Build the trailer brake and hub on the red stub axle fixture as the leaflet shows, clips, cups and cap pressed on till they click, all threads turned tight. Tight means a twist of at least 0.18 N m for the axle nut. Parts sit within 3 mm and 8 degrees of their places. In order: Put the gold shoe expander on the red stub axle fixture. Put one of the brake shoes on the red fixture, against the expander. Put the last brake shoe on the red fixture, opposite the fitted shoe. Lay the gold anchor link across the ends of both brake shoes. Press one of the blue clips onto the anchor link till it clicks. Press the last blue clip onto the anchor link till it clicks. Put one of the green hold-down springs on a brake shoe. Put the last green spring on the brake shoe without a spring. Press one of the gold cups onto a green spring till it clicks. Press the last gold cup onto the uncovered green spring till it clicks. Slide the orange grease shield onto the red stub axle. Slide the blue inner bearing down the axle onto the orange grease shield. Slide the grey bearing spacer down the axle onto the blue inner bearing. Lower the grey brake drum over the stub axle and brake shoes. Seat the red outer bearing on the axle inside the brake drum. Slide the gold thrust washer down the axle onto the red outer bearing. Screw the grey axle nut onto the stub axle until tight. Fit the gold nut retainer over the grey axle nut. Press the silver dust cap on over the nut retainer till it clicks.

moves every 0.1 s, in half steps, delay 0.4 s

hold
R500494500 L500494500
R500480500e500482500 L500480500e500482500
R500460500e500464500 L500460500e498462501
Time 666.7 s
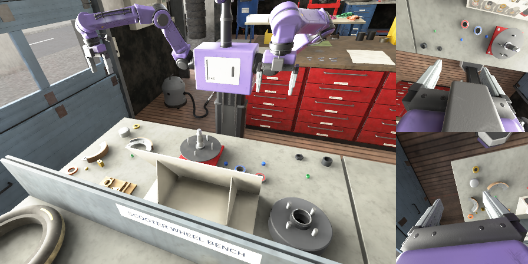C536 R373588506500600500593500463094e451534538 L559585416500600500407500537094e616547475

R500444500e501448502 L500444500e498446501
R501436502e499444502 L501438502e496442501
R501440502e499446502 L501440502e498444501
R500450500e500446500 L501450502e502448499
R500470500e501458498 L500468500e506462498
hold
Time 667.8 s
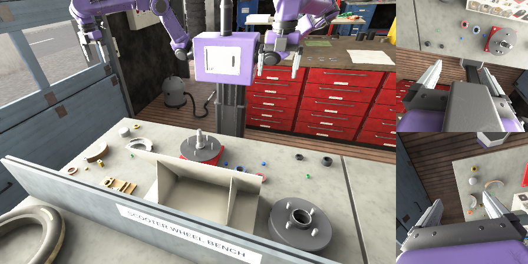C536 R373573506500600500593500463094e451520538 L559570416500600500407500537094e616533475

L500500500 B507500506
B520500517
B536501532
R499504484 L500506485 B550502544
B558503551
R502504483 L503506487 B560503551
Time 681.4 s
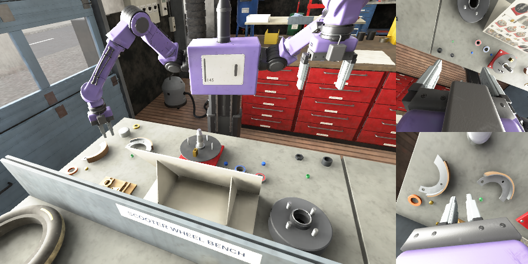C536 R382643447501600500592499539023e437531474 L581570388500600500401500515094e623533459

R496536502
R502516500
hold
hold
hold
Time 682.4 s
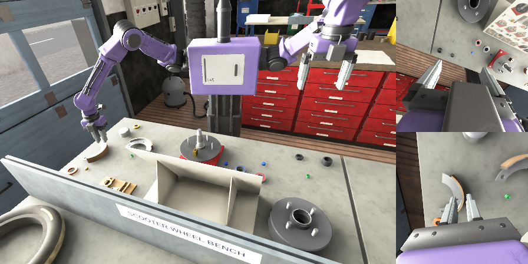C536 R371654449500600500600500500023e429541469 L582570388500600500401500515094e623533459

R500546500
R500528500
R500514500498502500500e498512494
hold
R500500500500502500476
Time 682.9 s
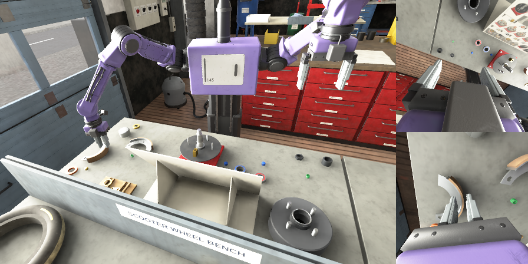C536 R372663449500600501600500500023e425546468 L581570388500600500401500515094e623533459

R500498500500500500500
hold
hold
hold
hold
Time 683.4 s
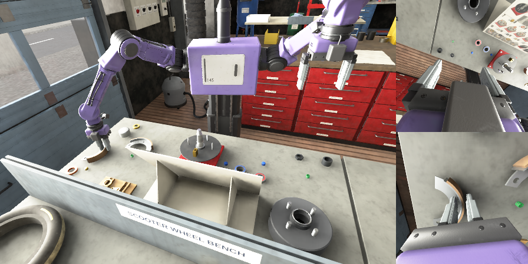C536 R372666449500600500600500499008e425549466 L582570388500600500401500515094e623533459

R500484500
R500464500500498500500
R500438500500484500500
R502420500500468500500
R502400500500450500500
R508390501500436500500
R526388496500428500500e543426543
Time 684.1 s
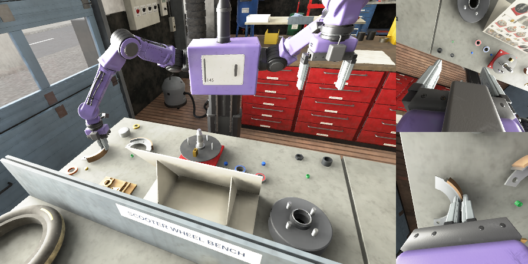C536 R371665449500600500600500499008e425547467 L581570388500600500401500515094e623533459

R548398495500424500500e553428543
R559426490500422500500e548442535
R561458490500420500500
R565486490500420500500
R571500489500420500500
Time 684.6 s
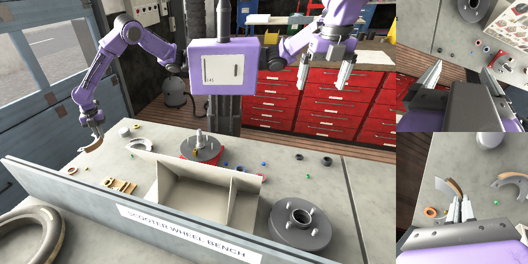C536 R373645449500600500594500534008e430534474 L581570388500600500401500515094e623533459

R585504486500420500500
R599506483498420500500
R609504483498422500500
R613506482500422498500e533478518
R613506482500422498500e535482514
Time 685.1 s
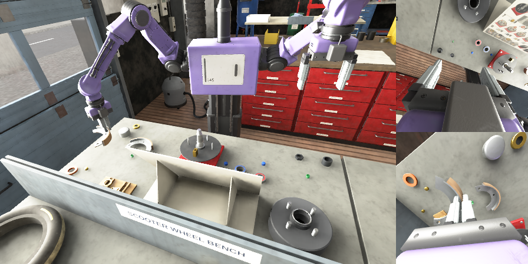C536 R387636447500600500556500583008e439524482 L581570388500600500401500515094e623533459

R611508485500422498500
R611508485500422500500
R611506485500422500500
R611506483500420498500
R611506483500420498500
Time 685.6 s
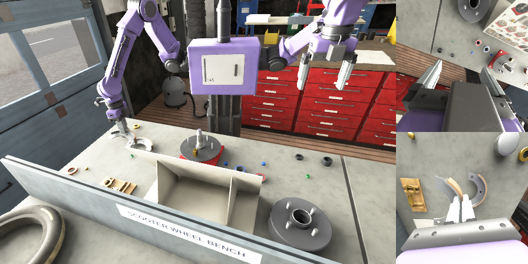C536 R407638443500600501507500600008e445520485 L582570388500600500401500515094e623533459

R611506483500422498500
R611506483498422498500e522496495
R611506485500422498500e521498491
R611506483500422498500e521502487
R613508484500422498500e519506485
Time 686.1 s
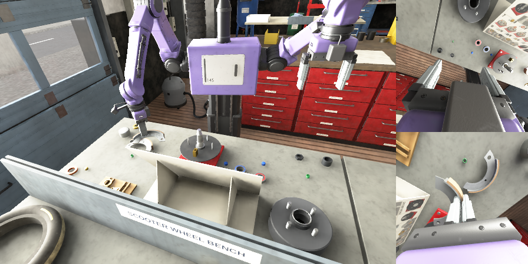C536 R433640439499600501446499584008e451518486 L582570388500600500401500515094e623533459

R611508483500422498500e519508483
R609506485500422498500
R601506485500428498500e502514476
R575512489500446498500e496516474
R546516493500468498500
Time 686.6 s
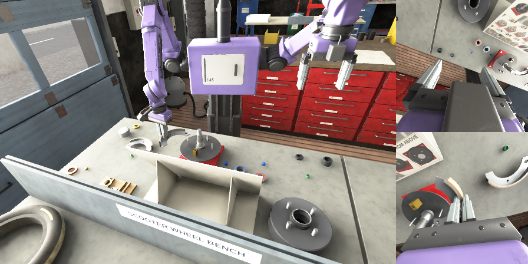C536 R456641436499600500409499542008e457518483 L582570388500600500401500515094e623533459

R520514497
R506506500500496498500
hold
hold
hold
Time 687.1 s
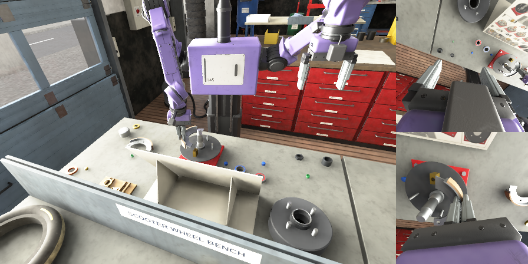C536 R473644433499600500400499502008e458520479 L582570388500600500401500515094e623533459

hold
R498502500
R498506502500502498500
R498510502
R500514502
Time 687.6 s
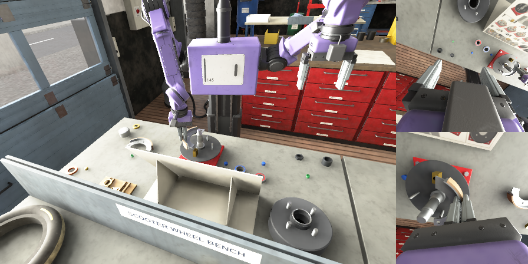C536 R473645433500600500400500500008e458521479 L581570388500600500401500515094e623533459

R500520500
R500528500
R500532500502500500500
R500528502
R500518502
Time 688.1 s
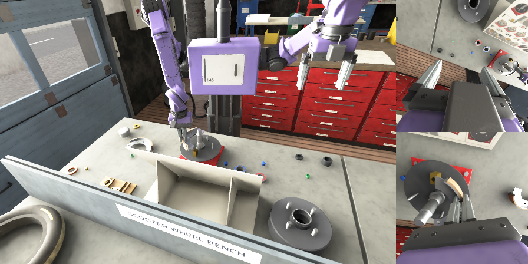C536 R473647433501600500400501501008e458521477 L581570388500600500401500515094e623533459

hold
hold
hold
hold
R500500500500500500510
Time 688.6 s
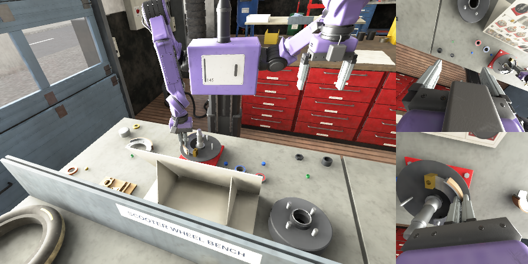C536 R473652433500600501400500501008e459525473 L581570388500600500401500515094e623533459

R500500500500500500508
hold
hold
R500498500
R500484500
R498470502500502500500
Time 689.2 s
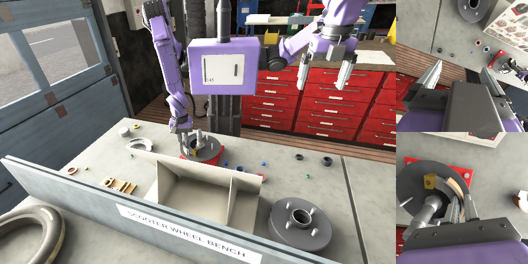C536 R473653433500600500400500501016e459525473 L581570388500600500401500515094e623533459

R487462509500514500500
R477464514500530500500
R473478516500552500500
R475490514500566500507
R473498512500576500500
R471502514500578500500e527492510
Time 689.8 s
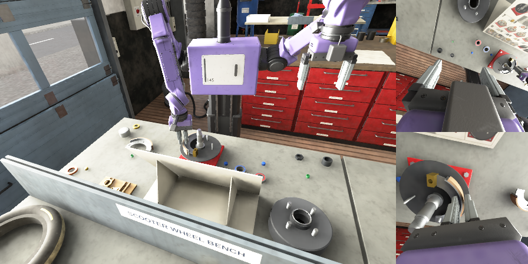C536 R473649434500600500400500503016e458523476 L582570388500600500401500515094e623533459

R467502516500578500500
R465502518500578500500
R463502521502578500500
R463502519500578502500
R463502519500578502500
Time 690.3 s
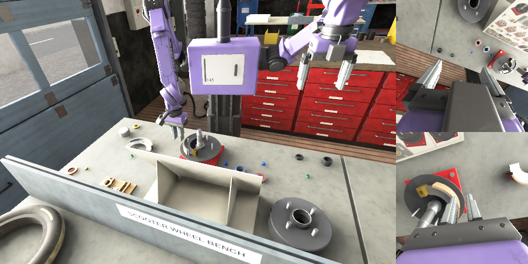C536 R467646437501600500411501546023e459520480 L581570388500600500401500515094e623533459

R463502519500578502500
R465502518500578500500
R463502519500580500500e514500499
R463502519500578500500e516500499
R463502519500578500500
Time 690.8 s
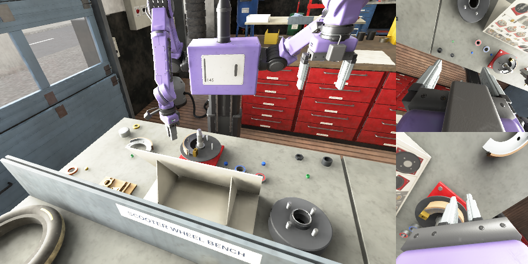C536 R459647440500600500451500587023e463518482 L581570388500600500401500515094e623533459

R465502518500578500500
R465502518500578500500
R463502519502578500500
R463502519502578500500
R463502519502578500500
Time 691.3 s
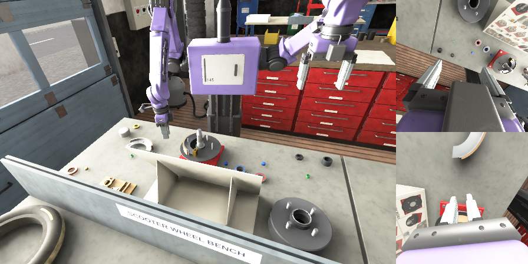C536 R452647444500600499506501600023e465518482 L581570388500600500401500515094e623533459

R463504519500578500500e511506491
R465504518500578500500e511506491
R465502518500578500500
R465502518500578500500
R463502519500578500500
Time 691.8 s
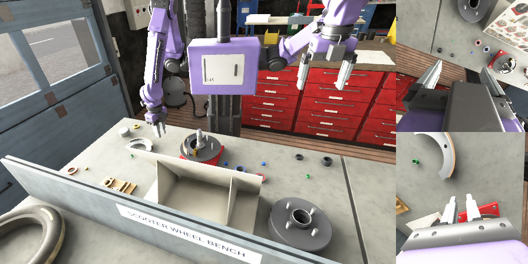C536 R444648448500600500559500580023e466519481 L581570388500600500401500515094e623533459

R463502519500580502500
R463502519500580502500
R465502518500578500500
R465502518500578500500e503512482
R465502520500578500500e503512480
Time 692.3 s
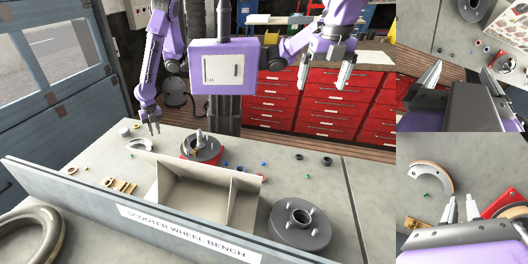C536 R436648452500600500595500530023e467520479 L582570388500600500401500515094e623533459

R463502519502578500500e505514478
R463502519500578500500e499514482
R463502519500578500500
R463502519500578500500
R463502519500578500500
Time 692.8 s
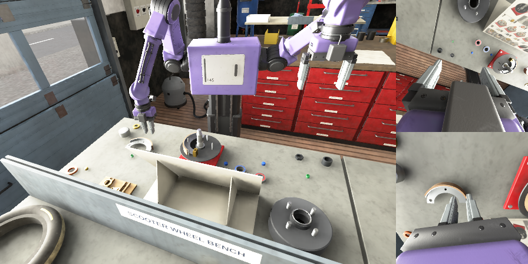C536 R428649456500600500596500473023e467522476 L581570388500600500401500515094e623533459

R465502518500578500500
R465502518500578500500
R465502518500578500500e493516478
R465502518500578500500
R469504516500574500500
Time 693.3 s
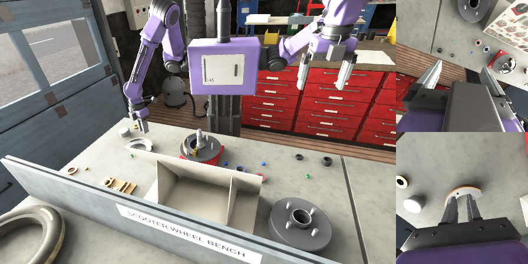C536 R421649460500600500566500425023e466525472 L582570388500600500401500515094e623533459

R475506512500568500500
R481516509500546500500
R486526507
R492524505
R496514502
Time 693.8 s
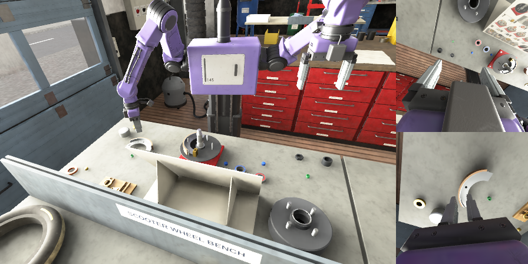C536 R414650464500600500516500401023e463528469 L581570388500600500401500515094e623533459

hold
hold
hold
hold
R500516500
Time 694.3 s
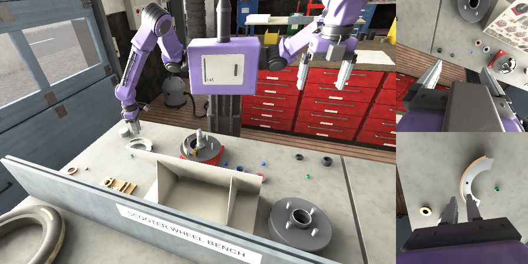C536 R411653465500600500501500400023e459529467 L581570388500600500401500515094e623533459

R502532500e483518485
R502550502e469526480
R502556500e461530481
R500554500e455526485
R500544500e461522489
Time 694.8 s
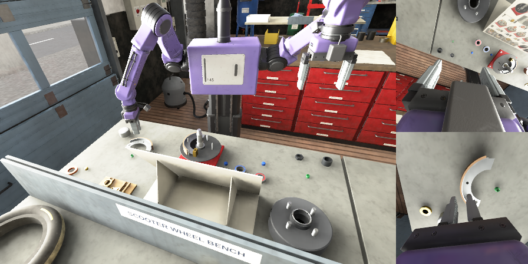C536 R412654465500600500501500400023e458530466 L582570388500600500401500515094e623533459

R500528500e474514494
Re488506497
hold
R500500500500500502477
hold
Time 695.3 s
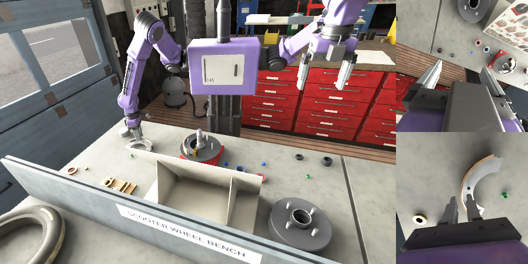C536 R412664465500600500501500400023e451535463 L581570388500600500401500515094e623533459

hold
hold
hold
hold
R500486502
